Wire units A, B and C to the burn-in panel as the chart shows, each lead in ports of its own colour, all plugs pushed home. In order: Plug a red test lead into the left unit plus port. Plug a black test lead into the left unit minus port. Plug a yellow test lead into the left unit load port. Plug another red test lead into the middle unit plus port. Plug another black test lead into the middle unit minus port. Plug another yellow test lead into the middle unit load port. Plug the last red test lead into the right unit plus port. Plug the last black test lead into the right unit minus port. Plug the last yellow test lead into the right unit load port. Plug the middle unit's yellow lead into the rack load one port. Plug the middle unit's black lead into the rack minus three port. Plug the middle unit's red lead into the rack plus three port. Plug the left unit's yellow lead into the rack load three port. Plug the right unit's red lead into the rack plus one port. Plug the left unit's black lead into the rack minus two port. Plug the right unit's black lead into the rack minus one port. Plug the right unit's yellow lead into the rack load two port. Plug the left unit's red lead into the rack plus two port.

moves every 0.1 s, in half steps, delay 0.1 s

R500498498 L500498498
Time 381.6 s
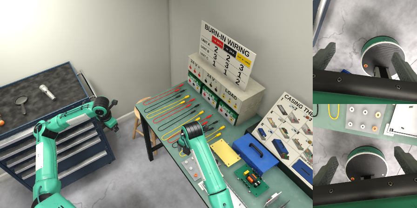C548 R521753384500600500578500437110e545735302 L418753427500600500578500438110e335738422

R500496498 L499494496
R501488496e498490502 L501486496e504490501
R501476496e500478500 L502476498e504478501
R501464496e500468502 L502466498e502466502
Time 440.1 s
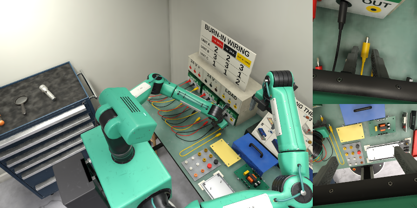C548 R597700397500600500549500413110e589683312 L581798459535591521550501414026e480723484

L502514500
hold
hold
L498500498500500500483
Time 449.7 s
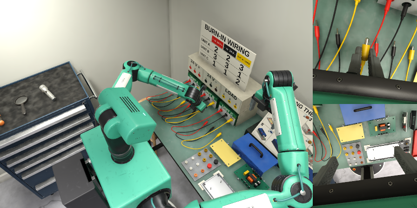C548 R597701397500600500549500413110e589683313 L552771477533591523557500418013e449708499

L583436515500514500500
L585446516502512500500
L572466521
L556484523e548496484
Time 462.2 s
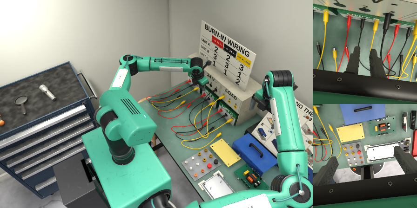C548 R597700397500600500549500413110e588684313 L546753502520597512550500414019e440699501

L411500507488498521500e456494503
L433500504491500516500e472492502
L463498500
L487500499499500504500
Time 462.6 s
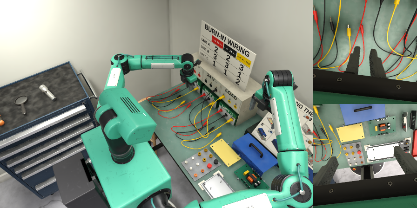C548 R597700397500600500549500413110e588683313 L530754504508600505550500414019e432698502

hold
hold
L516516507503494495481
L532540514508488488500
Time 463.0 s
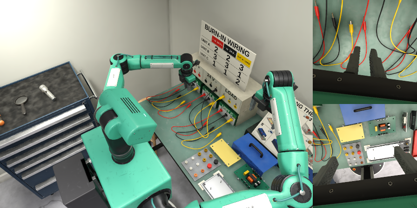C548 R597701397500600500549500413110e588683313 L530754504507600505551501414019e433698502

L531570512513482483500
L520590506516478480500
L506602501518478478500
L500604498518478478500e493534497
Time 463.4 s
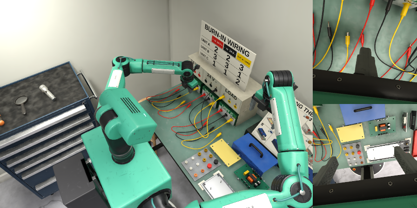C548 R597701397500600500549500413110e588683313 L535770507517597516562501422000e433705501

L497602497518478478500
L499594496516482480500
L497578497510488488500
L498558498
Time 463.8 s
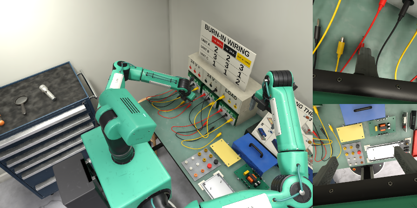C548 R597700397500600500549500413110e588683313 L535791507527591530573501431000e433713500

L494530501
L491510504500502500519
hold
L496498501500500500500
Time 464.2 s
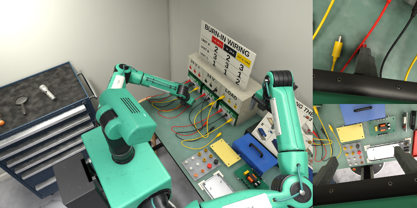C548 R597700397500600500549500413110e588683313 L534797508528591530573500432010e432714500

hold
L500498498
L500506498
L499514496
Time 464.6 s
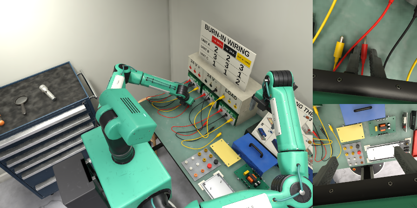C548 R597700397500600500549500413110e588683313 L534797508528591530573500432019e432715500

L499516496
L500512498
L500506498
hold
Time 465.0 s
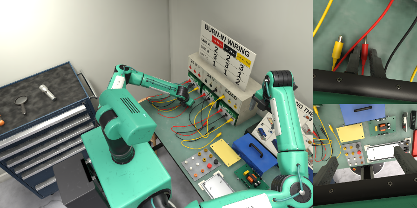C548 R597700397500600500549500413110e588683313 L534800508528591530573500432019e433716500

hold
L500504498500500500488
hold
hold
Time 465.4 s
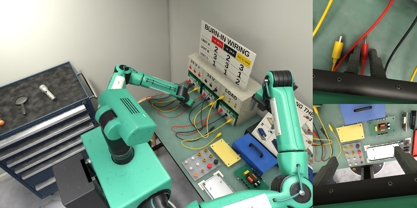C548 R597700397500600500549500413110e588683313 L534800508528591531573500432011e433716500

hold
hold
hold
L481498479
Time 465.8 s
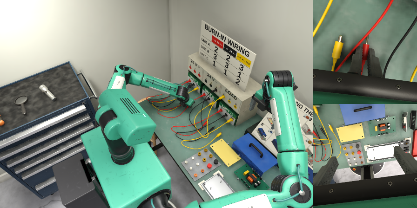C548 R597700397500600500549500413110e588683313 L534800508528591531573500432011e433716500

L465490461
L457466452500504500500e466482503
L464440459500508500500e466466505
L478418472500514500500e468462505
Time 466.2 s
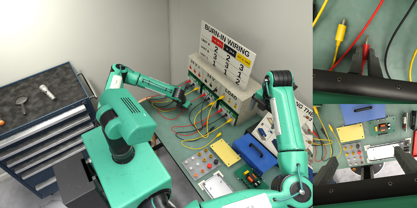C548 R597700397500600500549500413110e588683313 L527794500529591530571500430011e425712501

L492406491500518500500
L505408515498518500500
L512418536498516500500
L517434558500514502500
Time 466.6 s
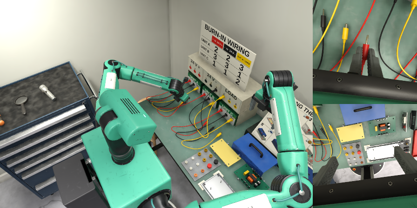C548 R597700397500600500549500413110e588684313 L527776502532591525562500422011e419705501

L522444575502514500500
L526450584502512500500
L527452588502512500500
L529456586500510500500
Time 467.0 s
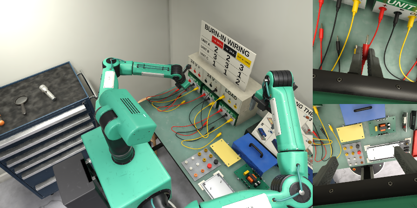C548 R597700397500600500549500413110e588684313 L532766520534591523554500416011e421703501

L533460579502508500500
L539474557502506500500e549496502
L542490534e553494501
L528496514e539500500
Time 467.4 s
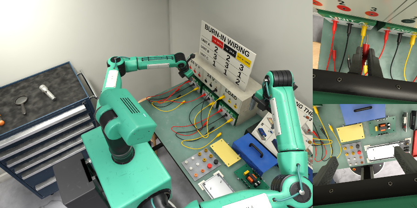C548 R597700397500600500549500413110e588683313 L540761533535591521550500414011e430702502

Le518500500
hold
hold
hold
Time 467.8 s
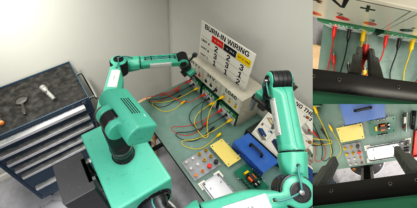C548 R597700397500600500549500413110e588683313 L541760534535591521550500414011e431701502

hold
hold
hold
hold
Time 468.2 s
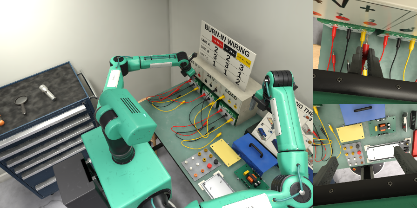C548 R597700397500600500549500413110e588683313 L541761534535591521550501414011e431701502

hold
L511496504
L523494509
L524496509
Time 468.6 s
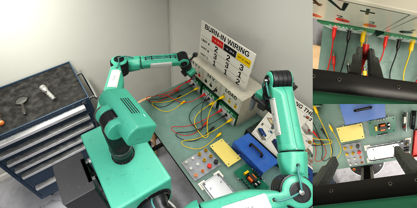C548 R597700397500600500549500413110e588683313 L543760535535591521550500414011e434702502

L520496508
L518496508
L518496508
L521498510
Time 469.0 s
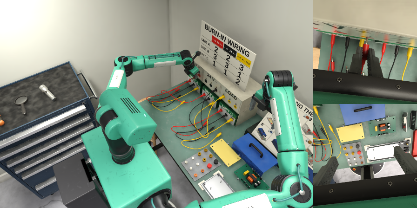C548 R597700397500600500549500413110e588683313 L547760537535591521550500414011e438702501

L525498513
L518498508
hold
L509498504
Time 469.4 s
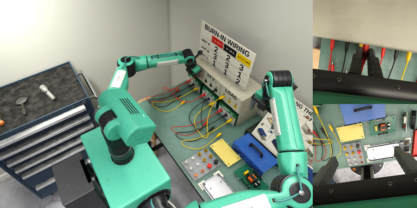C548 R597700397500600500549500413110e588683313 L549760538534592520550500414011e442702501

hold
hold
hold
hold
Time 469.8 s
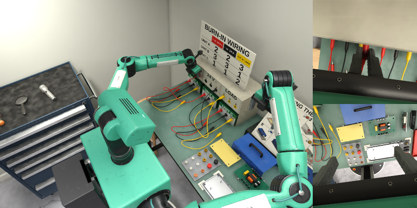C548 R597700397500600500549500413110e588684313 L549760538534592520550500414011e442703501

hold
hold
hold
L504498501
L502498498502500498515
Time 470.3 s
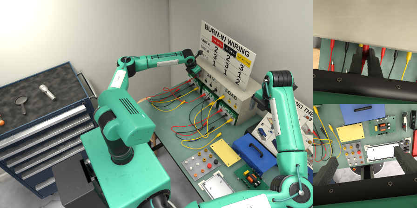C548 R597700397500600500549500413110e588684313 L549760538534592521550500414011e442702501

L500498498502500498511
hold
hold
L495490495
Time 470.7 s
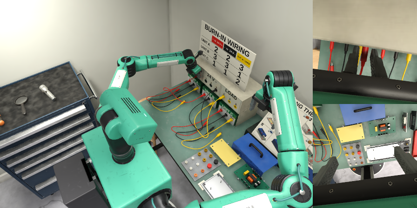C548 R597701397500600500549500413110e588683313 L550760539535591521550500414022e441703501

L488474490
L478458482
L457460464495500507500
L437474446491500516500
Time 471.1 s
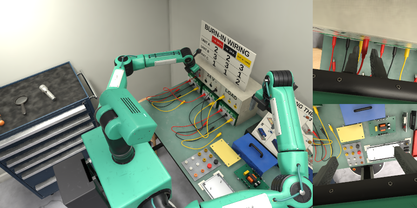C548 R597700397500600500549500413110e588683313 L545754535534592520550500414022e436700502

Re499502506 L424488434487500523500e465484501
L421498429485500526500e467486501
L421500427485500526500e469490500
L421502429485500526500
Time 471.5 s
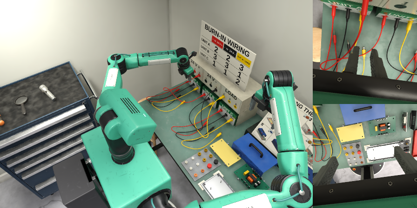C548 R597700397500600500549500413110e588684313 L529753521518598511550501414022e427698502

L434500441486500521500
L451498455489500517500
L474498473
hold
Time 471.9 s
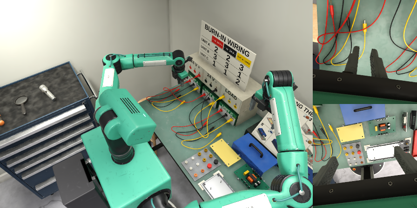C548 R597700397500600500549500413110e588684313 L519753512507600504551500414022e422697501

L497498497
hold
L502500500500500500478
L519506512502498498500
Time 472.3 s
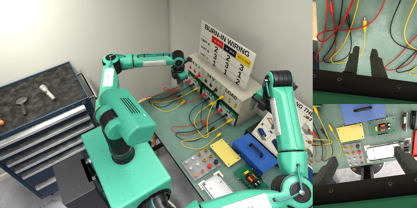C548 R597700397500600500549500413110e588684313 L519754512507600504551500414016e422697501

L536516527505496495500
L552530540507494492500
L554546542508492488500
L536566527513490483500e520520500
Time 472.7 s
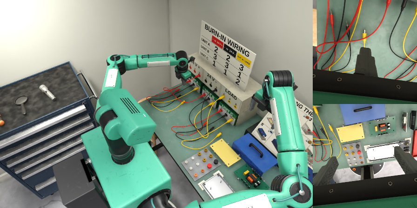C548 R597701397500600500549500413110e588684313 L528760520512599508554500416000e430700502

L514586509516488480500e496524499
L500594500516486478500
L497596497516486478500
L499594496514488479500
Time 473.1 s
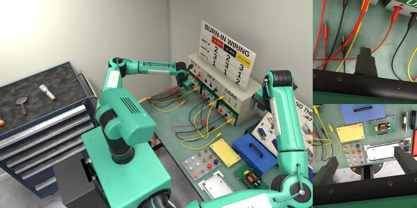C548 R597700397500600500549500413110e588684313 L530779522524595521562501422000e427706501

L499588496512490481500
L497572497
L497552497503498495500e516514499
L500526498e512506499
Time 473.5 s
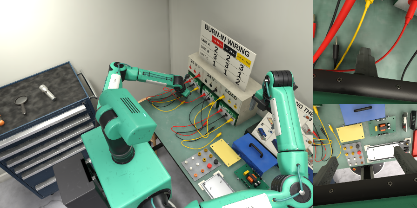C548 R597700397500600500549500413110e588684313 L530795522531591527566500425000e427711501

L500506498502500500522
L499498496500500500500
hold
hold
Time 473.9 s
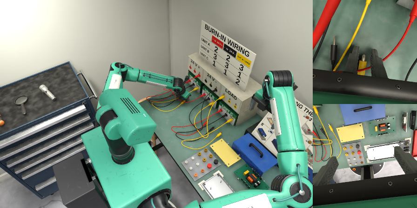C548 R597700397500600500549500413110e588684313 L531797522531591527566500425022e427712501

L497498497
L489508488
L479518480
L470516474
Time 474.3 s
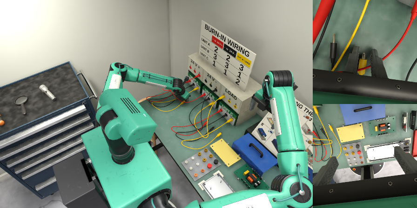C548 R597700397500600500549500413110e588684313 L529799520531591527566500425022e426712500

L467506470
L477500478
L490502490
hold
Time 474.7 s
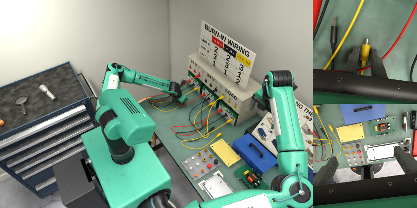C548 R597700397500600500549500413110e588684313 L524800516531591527566500425022e422712500

hold
L500502498500500500486
hold
hold
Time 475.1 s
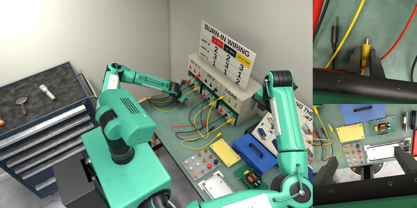C548 R597700397500600500549500413110e588684313 L524800516531591528566500425014e422712500

hold
hold
L501502496500500500494
hold
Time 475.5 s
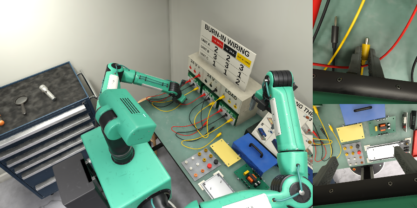C548 R597700397500600500549500413110e588684313 L524800516531591528566500425013e422712500

hold
hold
L478494476
L456482458
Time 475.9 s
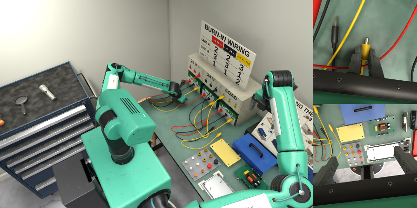C548 R597701397500600500549500413110e588684313 L523800515531591528566500425013e420712500

L452454457500504500500
L462426465498508500500
L477402476498510500500
L489390486500512502500e467464497
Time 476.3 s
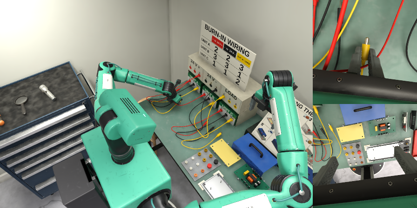C548 R597700397500600500549500413110e588684313 L514786508533591526562500422013e409707499

L498382492500514502500e473466498
L500384492500516500500e477470497
L507396484500516500500
L520410477500514500500
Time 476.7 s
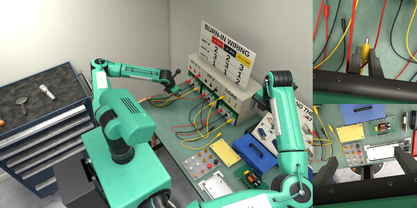C548 R597700397500600500549500413110e588684313 L515763506535591522553500415013e404700498

L539434465
L557456453
L575478441
L588492434e609500513
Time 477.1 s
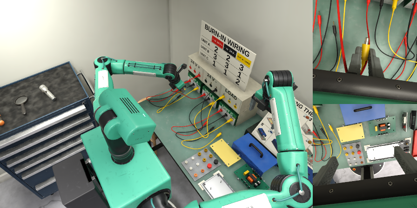C548 R597700397500600500549500413110e588684313 L526753497535591521551500414013e415700501

L593498431
L591498429
L591500429
L591500429
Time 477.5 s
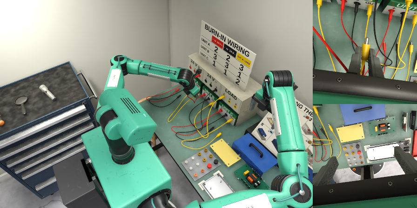C548 R597700397500600500549500413110e588684313 L546754483535591521551500414013e439701501

L593498429e615500481
L591498429
L593498429
L592500431
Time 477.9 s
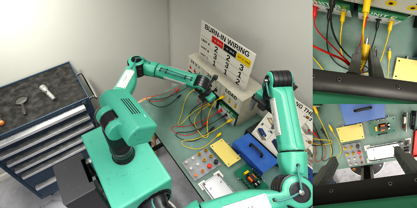C548 R597700397500600500549500413110e588684313 L566754469535591521551500414013e462701496

L587508438
L580518452e587510457
L561530479
L540534504
